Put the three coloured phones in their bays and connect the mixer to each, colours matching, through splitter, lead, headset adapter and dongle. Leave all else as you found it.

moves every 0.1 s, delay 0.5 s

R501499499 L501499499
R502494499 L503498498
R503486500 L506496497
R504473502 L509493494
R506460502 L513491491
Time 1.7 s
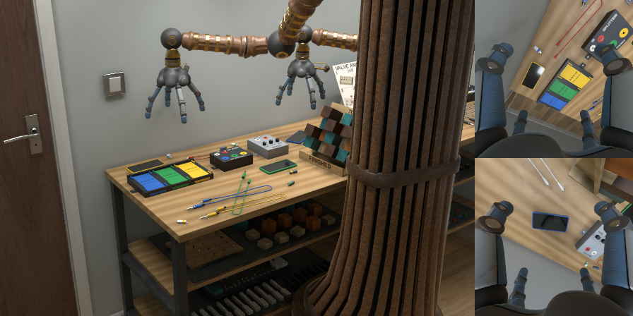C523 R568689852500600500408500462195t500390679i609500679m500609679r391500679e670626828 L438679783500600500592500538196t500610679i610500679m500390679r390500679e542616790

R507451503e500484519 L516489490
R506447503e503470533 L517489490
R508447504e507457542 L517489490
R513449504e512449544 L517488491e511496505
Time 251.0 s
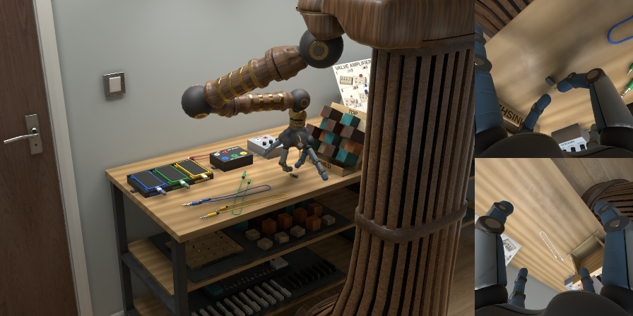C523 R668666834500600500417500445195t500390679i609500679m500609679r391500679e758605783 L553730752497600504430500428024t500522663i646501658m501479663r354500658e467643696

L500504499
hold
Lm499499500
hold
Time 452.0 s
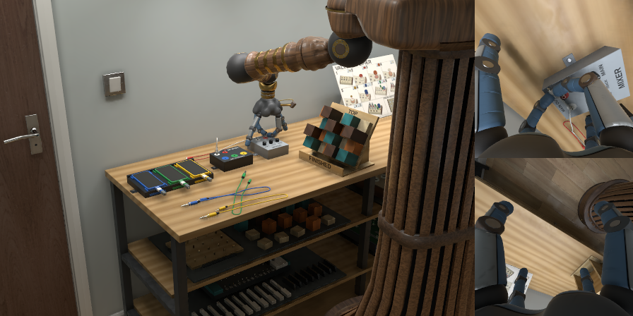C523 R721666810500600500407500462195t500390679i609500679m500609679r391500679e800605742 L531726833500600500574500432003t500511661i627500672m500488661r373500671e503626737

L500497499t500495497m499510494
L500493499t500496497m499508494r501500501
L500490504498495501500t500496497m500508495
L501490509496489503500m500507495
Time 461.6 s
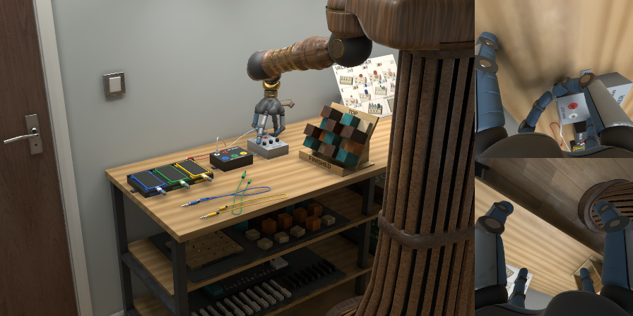C523 R721666811500600500407500462195t500390679i609500679m500609679r391500679e800605742 L532730841494599485594500465004t500510662i629500670m503487662r368500668e521627752

hold
hold
L500500498i494500503
L500499499
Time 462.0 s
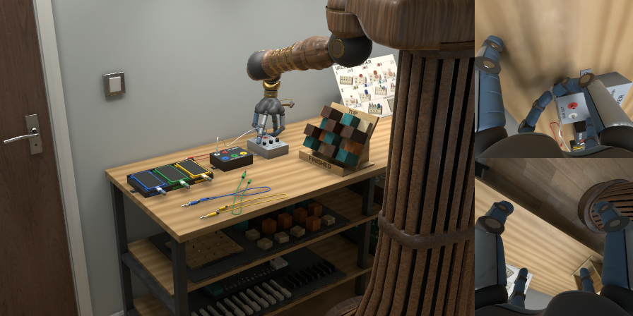C523 R721666810500600500407500462195t500390679i609500679m500609679r391500679e800605742 L532730840494599486594500465003t500510662i624500673m504487662r369500669e521627752

L500498500
L501495501t500486488r508500505
L501489502r508500505
L500484501
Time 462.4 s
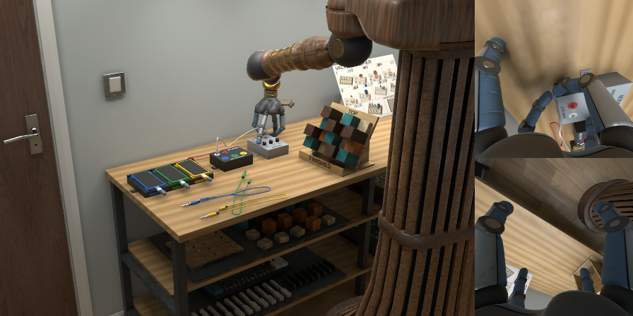C523 R721666810500600500407500462195t500390679i609500679m500609679r391500679e800605742 L532730840494599486594500465003t500510662i621500674m504487662r369500669e521627752

L497480495500498498500e491488497
L493479488500496495500e482490490
L485485478500492492500
L480492469500489489500
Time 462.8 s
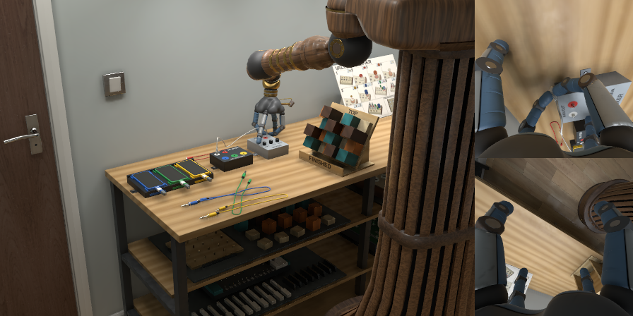C523 R721666810500600500407500462195t500390679i609500679m500609679r391500679e800605742 L532729841494599486594500465003t500510662i616500677m503487662r373500672e521627752

L478495466500488488500
L480497467500488488500
L484499473500490490500e480509472
L489502482500494493500
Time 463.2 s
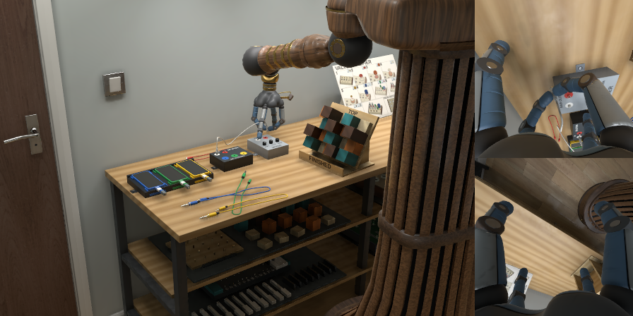C523 R722666811500600500407500462195t500390679i609500679m500609679r391500679e800605742 L531721839498599486595498467003t500510662i615500677m502487662r379500675e515623750

L495504491499497496500
L499505496
L500503499
hold
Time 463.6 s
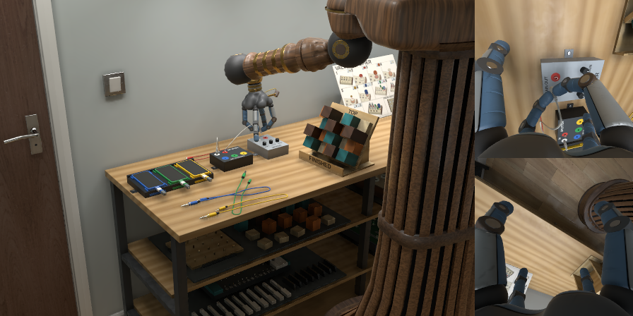C523 R721666810500600500407500462195t500390679i609500679m500609679r391500679e800606742 L523718826516598488597482484003t500510662i615500677m502487662r379500676e500627733

hold
hold
L499501498497501501500
L499503499494501501500
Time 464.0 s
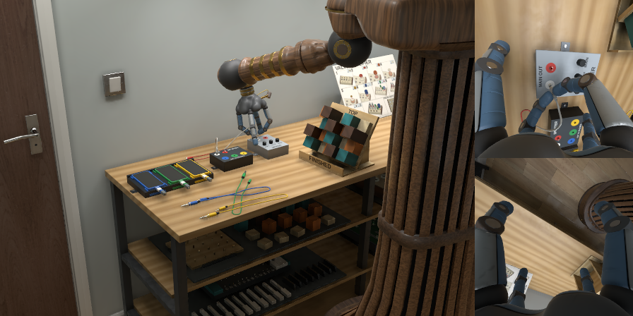C523 R721666810500600500407500462195t500390679i609500679m500609679r391500679e800606742 L521720822524596489596475490003t500510662i615500677m502487662r379500676e497629728

L500503500496501500500
L500502499
L499502498
L499502498
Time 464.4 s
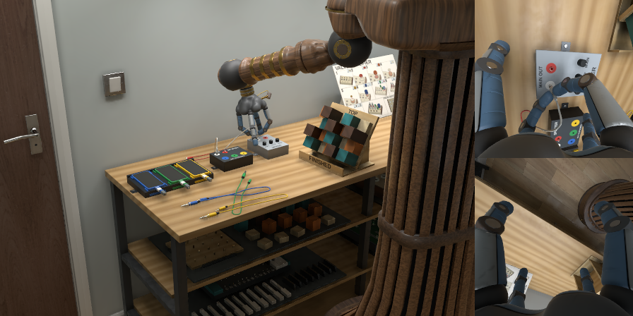C523 R721666810500600500407500462195t500390679i609500679m500609679r391500679e800605742 L521720822524596488596475490003t500510662i615500677m502487662r379500676e497629728

hold
hold
hold
L498502498
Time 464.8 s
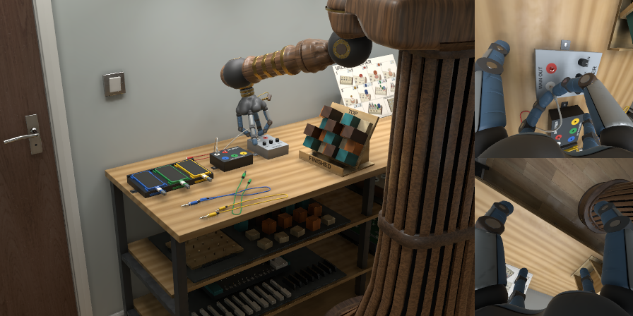C523 R721666811500600500407500462195t500390679i609500679m500609679r391500679e800605742 L520722822523596483596475490003t500510662i615500677m502487662r379500676e500629732

L497502497
L497502496
L496501496499500501500m496521483
L498501497497501504500
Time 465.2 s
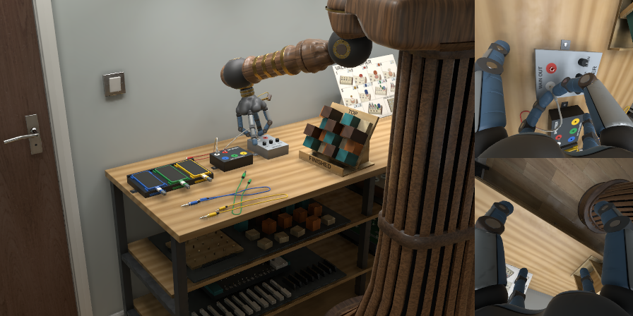C523 R721666810500600500407500462195t500390679i609500679m500609679r391500679e800605742 L520722822523596483596475490003t500510662i615500677m502487662r379500676e500629732

L499501499495501508500
L500500501493501509500
L500500501493501509500t500486487m501521482
L501500501493501510500
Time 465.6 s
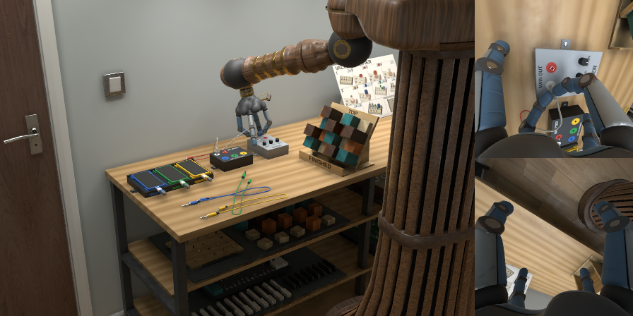C523 R721666810500600500407500462195t500390679i609500679m500609679r391500679e800606742 L520722821523596483596475490003t500510662i615500677m502487662r379500676e500629732

L501501502493501510500
L501502502494501509500e524494524
L501502502495500507500
L501502502496500505500m502521482
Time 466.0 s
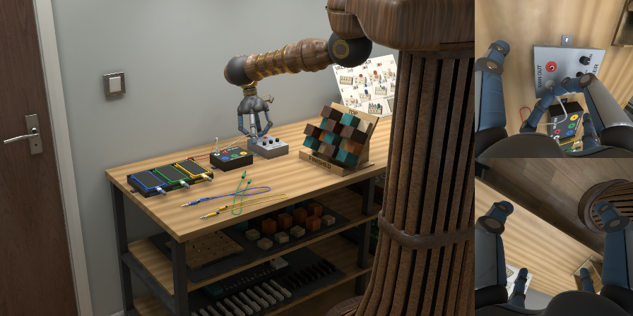C523 R721666810500600500407500462195t500390679i609500679m500609679r391500679e800605742 L520722821514596475598483490003t500510662i615500677m499488663r379500676e504627737

L501503501498500503500
hold
hold
Lm504521482
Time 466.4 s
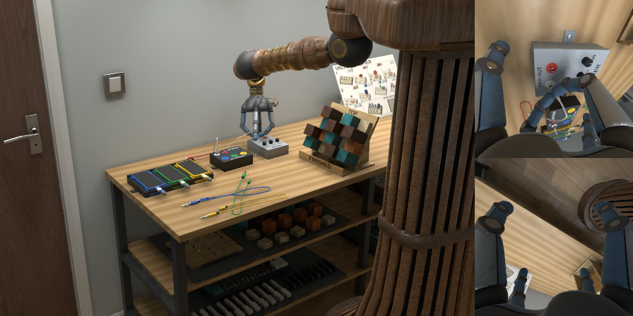C523 R721666810500600500407500462195t500390679i609500679m500609679r391500679e800605742 L520722821501594465599495490003t500510662i615500677m499488663r379500676e512624746

L500502501t500488489m504518485
L500500500t500489491m504516488
L500498500t499490492m504514489
L500494499t499491492m504513490
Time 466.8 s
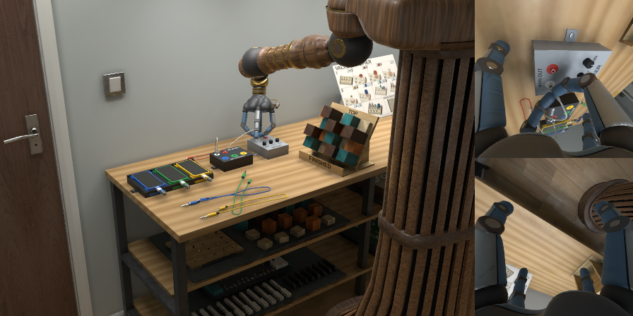C523 R721666810500600500407500462195t500390679i609500679m500609679r391500679e800605742 L520722821496592461600500490003t500510662i615500677m499488663r379500676e516624749

L504492504502502500500
L510493514505506499500t499492493m504512491
L516495523508509498500t499492493
L518498528511511498500t499492493m504511492
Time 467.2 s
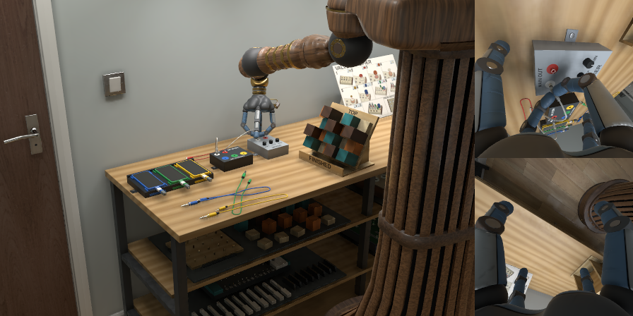C523 R721666810500600500407500462195t500390679i609500679m500609679r391500679e800605742 L520722821496592461600500490003t500510662i615500677m499488663r379500676e516624749

L519501530512513498500t499493494e509498508
L519503530512512497500t499493494e510499509
L514505523509509498500t499493494
L506509510505505499500t499493494
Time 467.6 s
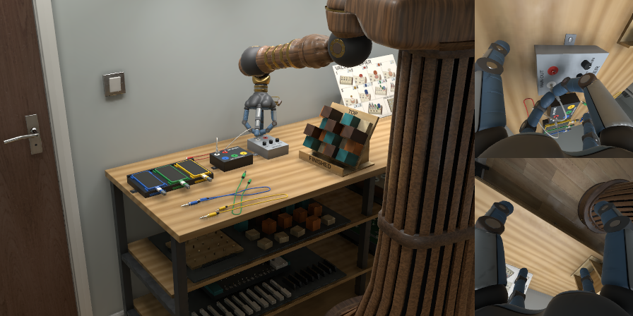C523 R721666811500600500407500462195t500390679i609500679m500609679r391500679e800605742 L523720825495593465599500486003t500510662i615500677m499488663r379500676e516623750

L501512502t499493494
L499511499
L500508498t499494495
hold
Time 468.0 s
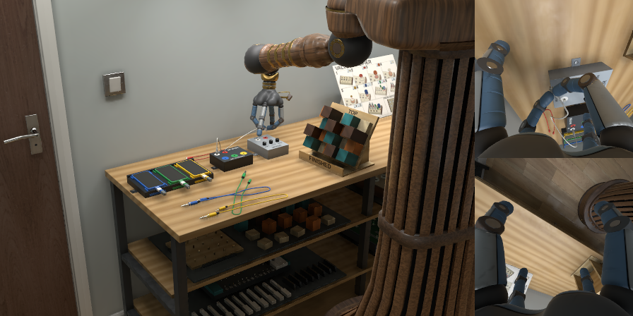C523 R721666811500600500407500462195t500390679i609500679m500609679r391500679e800605742 L531720839494598481595500469003t500510662i615500677m501488663r379500676e519622753

L500500498501500500500
hold
hold
L499500499t499496497m502509493
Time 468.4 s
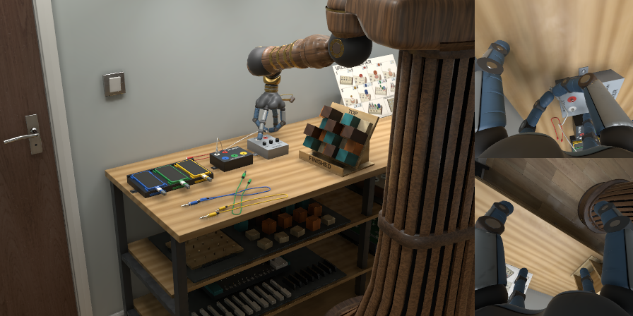C523 R721666810500600500407500462195t500390679i609500679m500609679r391500679e800605742 L533725842494599485593500464003t500510661i615500677m501487664r379500676e522624753

L499502499t499497498m503507495
L500503498t499498499m502505496
L500503498t499499499i502500499m501504496r499500499
L499503498i505500498r497500498
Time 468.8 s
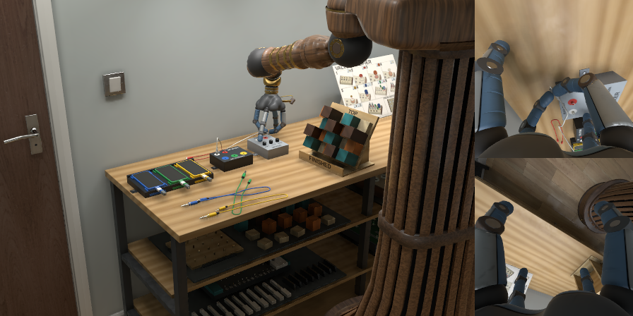C523 R721666810500600500407500462195t500390679i609500679m500609679r391500679e800605742 L533726842494599486593500464003t500510661i615500677m501487664r379500676e521625753

L499504497i508500496m499503497r496500497
L499504497t500499499i510500495m499502498r495500497
L499503496i509500495m498502499r495500497
L499503496i508500495r495500497
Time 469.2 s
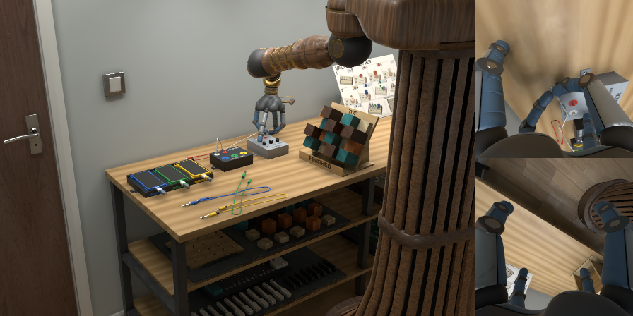C523 R721666811500600500407500462195t500390679i609500679m500609679r391500679e800605742 L533727842494599486593500464003t500510662i615500677m503488663r379500676e522625753

L499503495t500500501i507500496r495500497
L499502495i506500497r496500497
L499502494i504500497r497500498
Li502500498r497500498
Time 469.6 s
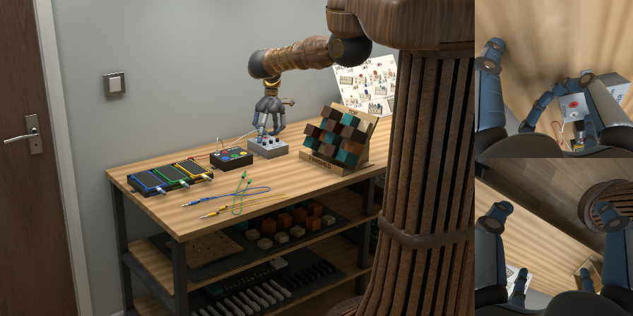C523 R721666810500600500407500462195t500390679i609500679m500609679r391500679e800605742 L533729842494599485593500464003t500510662i623500674m503487663r374500672e522626753

Li503500497
Li502500498
Li501500499m497503498r499500499
Li501500500
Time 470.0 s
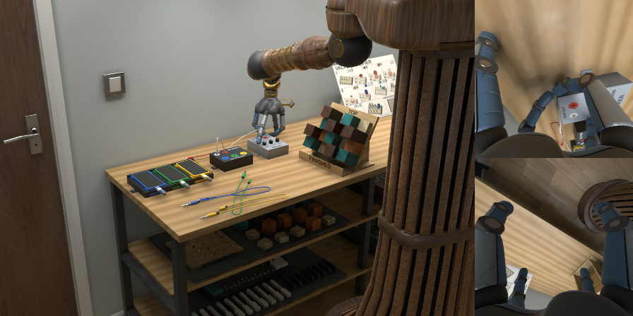C523 R721666811500600500407500462195t500390679i609500679m500609679r391500679e800605742 L532730841494599486593501464004t500510662i633500668m503487663r368500668e521627752

hold
hold
hold
hold
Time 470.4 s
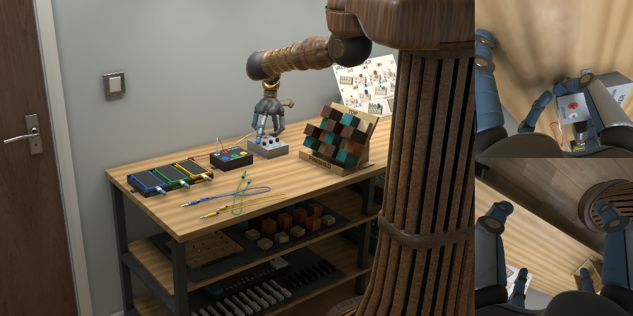C523 R721666811500600500407500462195t500390679i609500679m500609679r391500679e800605742 L532730840494599486593501464005t500511663i635500666m504486664r365500666e521627752

Li501500499m496504497
hold
hold
Li499500500
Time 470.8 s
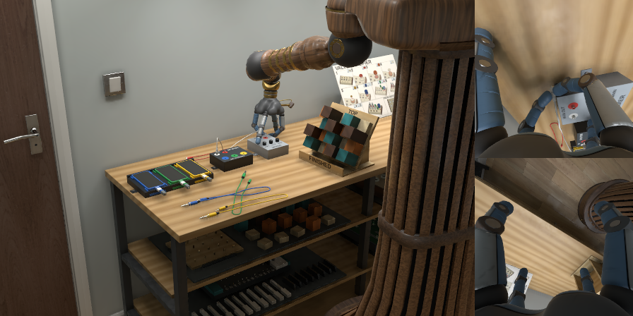C523 R721666811500600500407500462195t500390679i609500679m500609679r391500679e800605742 L532730840494599486593501464006t500511663i637500665m504486664r364500665e520627752

hold
Lm496504498
Lr499500500
Li501500500
hold
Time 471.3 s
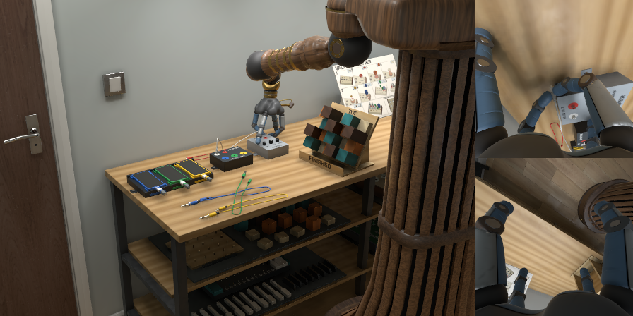C523 R721666811500600500407500462195t500390679i609500679m500609679r391500679e800605742 L532730840494599486593501464006t500511663i637500665m503485663r364500665e520627751

Lt500498498i501500500m496508495r497500498
Lt500491492i498500501m496518486r498500498
Lt500483485i496500503m496529474r501500500
Lt500479480i493500505m497534465r504500503
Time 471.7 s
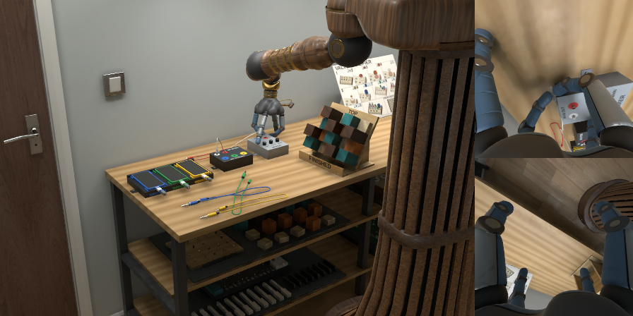C523 R721666811500600500407500462195t500390679i609500679m500609679r391500679e800605742 L532730840494599486593501464006t500511663i636500665m503485663r363500665e520627752

Li492500505r504500503
L500499498i492500505m497535464r504500503
Li492500504r504500503
Li492500505
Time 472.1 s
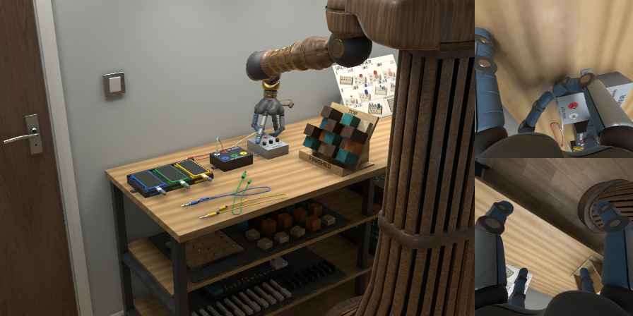C523 R721666811500600500407500462195t500390679i609500679m500609679r391500679e800605742 L532730841494599486593501464004t500510662i637500665m503486663r362500664e521627752

Li492500504m498535463r504500503
Li492500504
hold
L501499498i493500503
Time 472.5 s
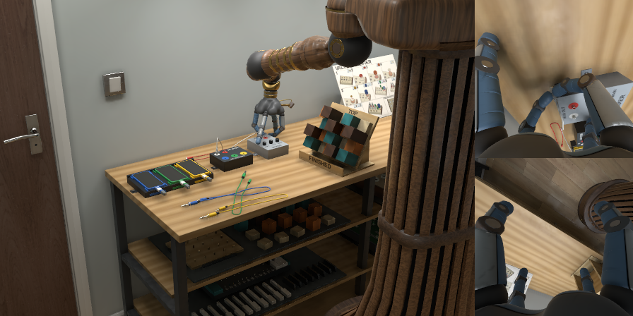C523 R721666811500600500407500462195t500390679i609500679m500609679r391500679e800605742 L532730841494599486593500464003t500509662i629500671m502486663r366500668e521627752

L503499499501500499500
hold
L504500498
hold
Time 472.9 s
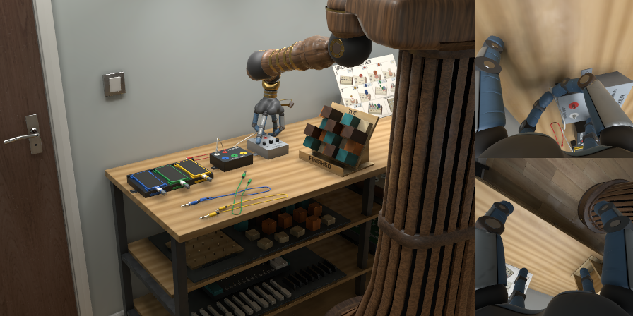C523 R721666811500600500407500462195t500390679i609500679m500609679r391500679e800605742 L532730841494599486593500464003t500509662i623500674m502487663r367500668e521627752

hold
hold
Lt500483484i497501502m498532469r505500503
L503501497t500486488i495501502m498528475r506500504
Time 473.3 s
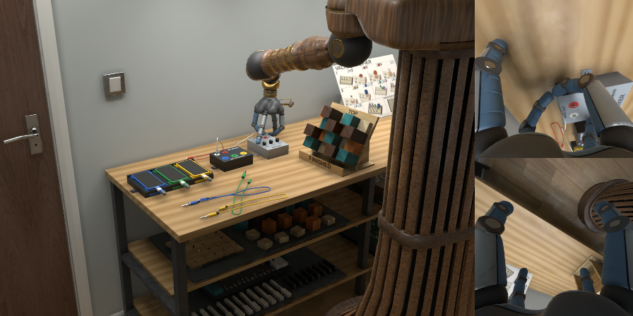C523 R721666810500600500407500462195t500390679i609500679m500609679r391500679e800605742 L532730841495599487593500464003t500509662i617500676m501487663r367500669e521627752

Lt500489491i493501503m498523480r507500504
L502502496t500493494i493500503m498518486r508500505
L502503495t500497497i495500502m498513490
Lt500498498i498500501m498511492r508500505
L502503495500500500500t500498498i499500500m497509493r507500504
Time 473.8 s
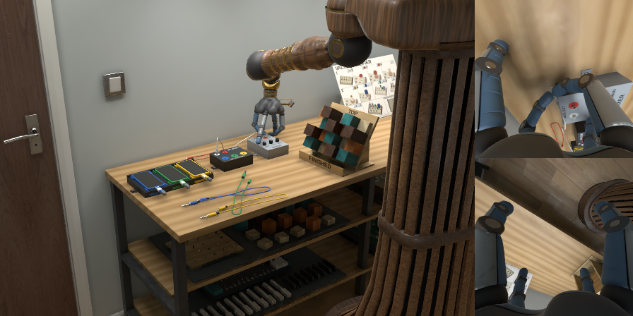C523 R721666811500600500407500462195t500390679i609500679m500609679r391500679e800605742 L532730841495599486593500464003t500509662i617500677m501487663r368500669e521627752

L502504495t500499499i501500500m497508494r506500504
L502504495i501500500m496507495
Li502500499r505500503
Li504500498r502500501
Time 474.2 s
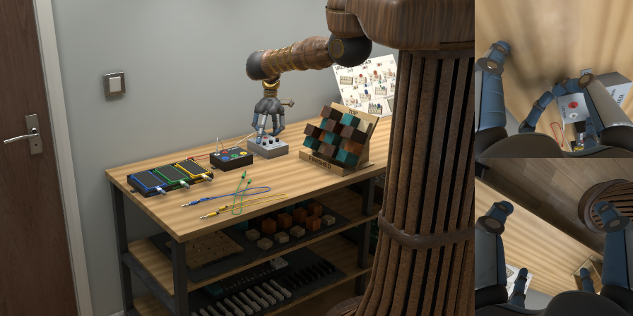C523 R721666810500600500407500462195t500390679i609500679m500609679r391500679e800605742 L532729841495599487593500464003t500510662i614500678m502487663r369500669e520627751

Lt501500500i506500497m495507496r500500499
Li507500497m495506496r502500501
Li506500497r503500502
Li505500497r505500503
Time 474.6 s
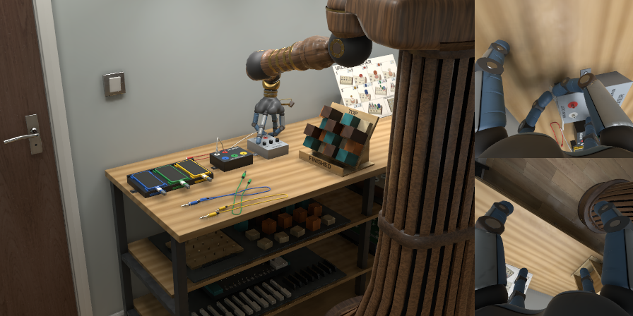C523 R721666810500600500407500462195t500390679i609500679m500609679r391500679e800605742 L532729840494599486593500464004t500510662i616500677m504486663r370500670e520627751

Li505500497m495508495r503500502
L501501496t501497498i502500499m495511492
L500499497t500495497i497500502m494514490r506500503
L501498498t500495496i493500504r507500504
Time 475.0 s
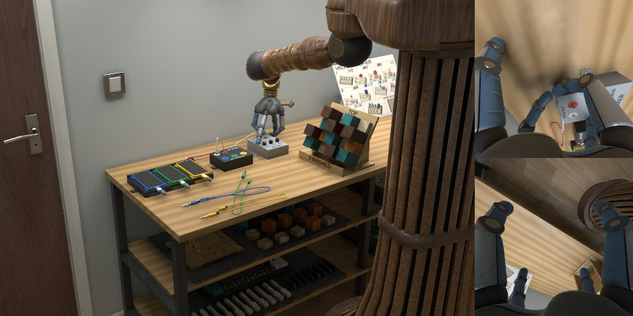C523 R721666811500600500407500462195t500390679i609500679m500609679r391500679e800605742 L532730840494599486593500464004t500510662i622500674m504486663r369500669e520627752

L501497498i493500504r508500505
L502494499i494500503r508500505
L503492500i496500502r509500505
L504492500i497500501m496514490r506500503
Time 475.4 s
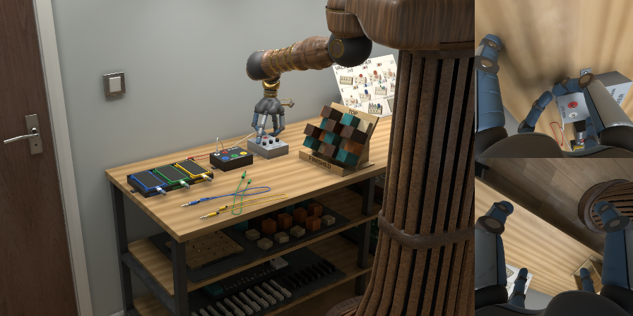C523 R721666811500600500407500462195t500390679i609500679m500609679r391500679e800605742 L532730840494599486593500464004t500510662i626500672m504486662r369500669e521627752

L503493499
Lt500495496i498500501m499511492r504500501
Lr504500501
Lr504500501
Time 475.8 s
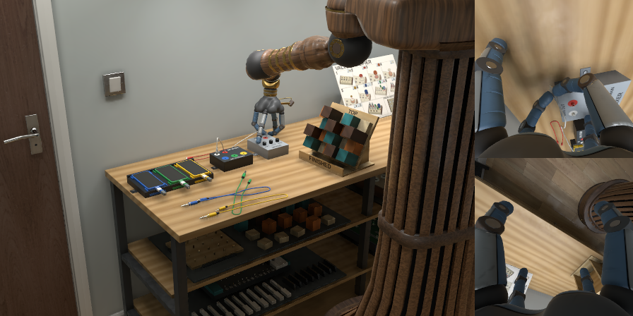C523 R721666810500600500407500462195t500390679i609500679m500609679r391500679e800605742 L532728841495599486593500464003t500510662i619500676m502487663r376500673e520627752

hold
hold
L500493499m500510493
L497486499
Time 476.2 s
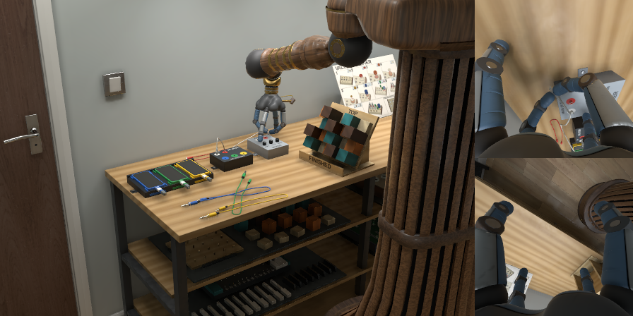C523 R721666810500600500407500462195t500390679i609500679m500609679r391500679e800605742 L533726841495599486593500464003t500511663i616500677m500488662r383500676e520626752

L484483495
L472485488500499500500m500509494e483491490
L465490478500496500500e475493482
L464495470500493500500e471498475
L464498465500491499500e470501470
L466500462499490499500e472502468
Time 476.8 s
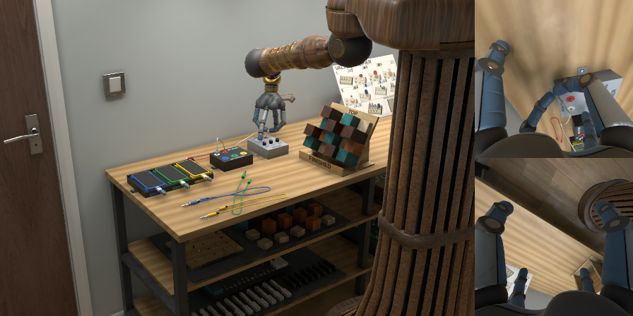C523 R721666811500600500407500462195t500390679i609500679m500609679r391500679e800605742 L533723841495599487593500464003t500511663i615500677m500488662r385500677e519624751

L467501461499489500500e475503469
L469501463499490500500t500494495m501509493e478503469
L476503469500493500500e483504474
L485506476e489504482
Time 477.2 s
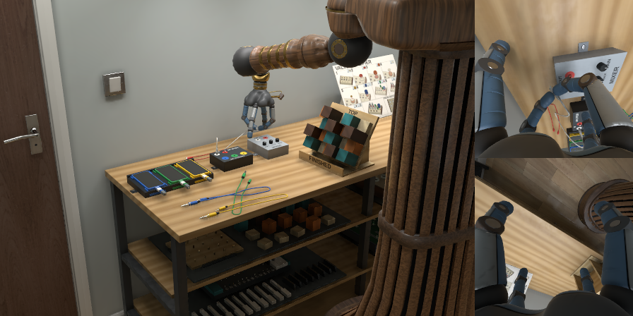C523 R721666811500600500407500462195t500390679i609500679m500609679r391500679e800606742 L519719833495599487595501470003t500511663i615500677m500488663r385500677e506621742

L492508482499499500500
L495509487
L498509492
L499507496
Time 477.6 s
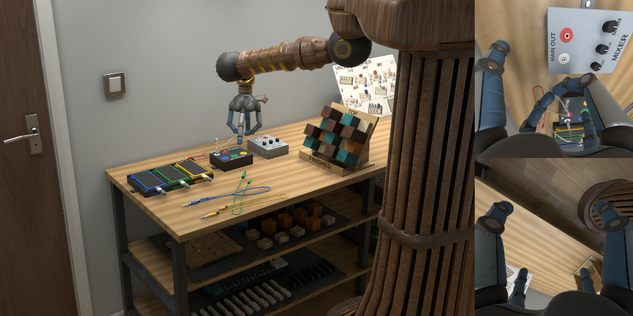C523 R721666810500600500407500462195t500390679i609500679m500609679r391500679e800605742 L504719817497599486599500485003t500511663i615500677m500488663r385500677e493622726

L500504499
hold
hold
Lm502509493
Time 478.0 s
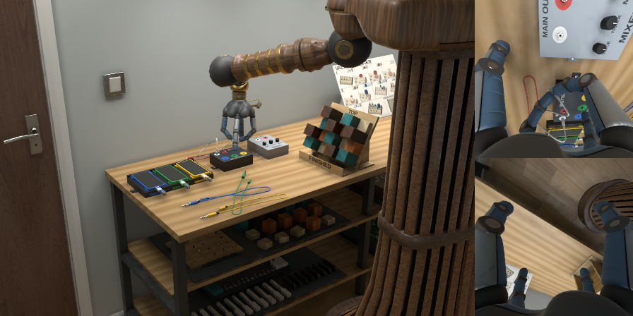C523 R721666810500600500407500462195t500390679i609500679m500609679r391500679e800606742 L499723809498599486599500488003t500511663i615500677m500488663r385500677e489624719

Lm502508495
L500501498t499496497m502506496
L500503498m502504497r499500500
L500504499t499497498i503500498r497500499
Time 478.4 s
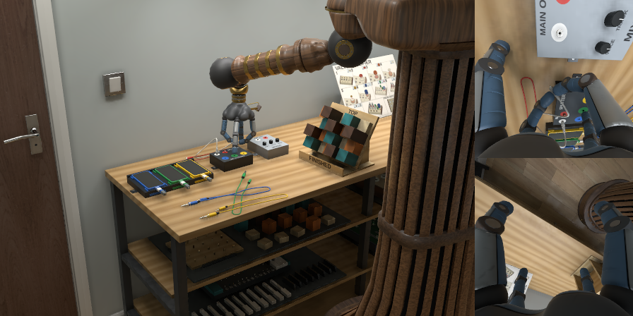C523 R721666811500600500407500462195t500390679i609500679m500609679r391500679e800606742 L499725808498599485599500488003t500511663i615500677m500488663r385500677e489625719

L499503499t500498498i506500497m501503498r494500498
L499503499i509500496m501502498r492500496
L500503499i509500495m500502498r491500495
L500503498t500499499i508500495r491500495
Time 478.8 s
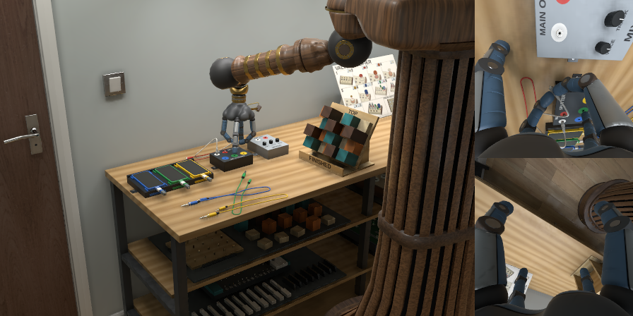C523 R721666810500600500407500462195t500390679i609500679m500609679r391500679e800606742 L499726808498599485599500488003t500511663i615500677m501488663r385500677e489625719

L500503498i507500495m500502499r492500496
L500504497i507500496r493500496
L500504497i506500497r495500497
L499503497i504500498
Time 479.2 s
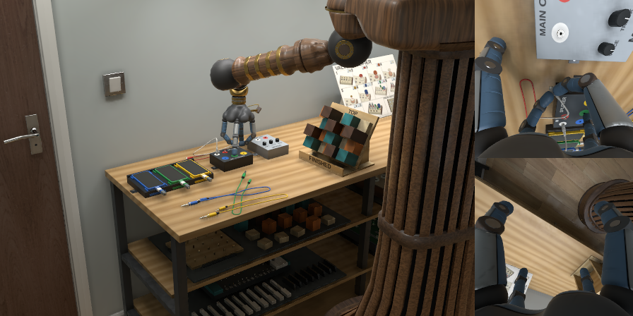C523 R721666810500600500407500462195t500390679i609500679m500609679r391500679e800606742 L499727808498599485599500488003t500511662i623500674m502488663r378500674e490627719

L499502497i502500498r497500498
L500502496i501500499
L500501495i502500499
L499501495i502500499m498502499r499500499
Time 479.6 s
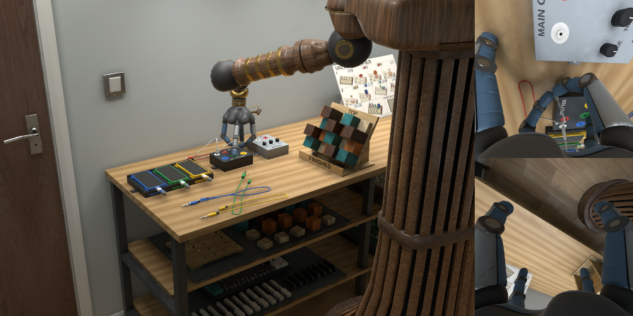C523 R721666810500600500407500462195t500390679i609500679m500609679r391500679e800606742 L499729808498599485599500488003t500511662i632500668m502488663r368500669e490628719

L499501495r499500499
Li501500499
hold
hold
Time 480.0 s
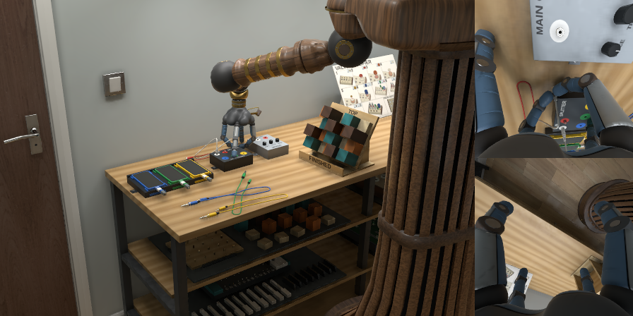C523 R721666811500600500407500462195t500390679i609500679m500609679r391500679e800606742 L499730807498599485599500488004t500510662i635500666m503488663r365500667e490628718

hold
Lt500498499m496505496r499500499
Lt500493495i498500501m496513490r501500501
Lt500488490i495500503m496522482r505500504
